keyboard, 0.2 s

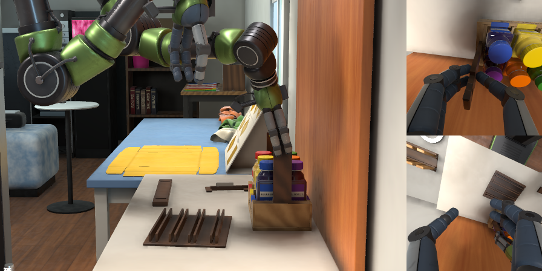R -22 68 1175, 0 100 1, -41 0 91, 53, tips 0 -36 146, 12 35 147, -12 34 147. L 171 243 1387, 26 95 -15, 8 14 99, 6, tips 0 11 144, 12 -13 146, -12 -12 147. Base. Camera 425, 0 15 99, 100 0 0

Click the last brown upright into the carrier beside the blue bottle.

L> d1 r20 w1 z4 thumb 0 1 -1 index 0 -2 -1 middle 0 -2 -1
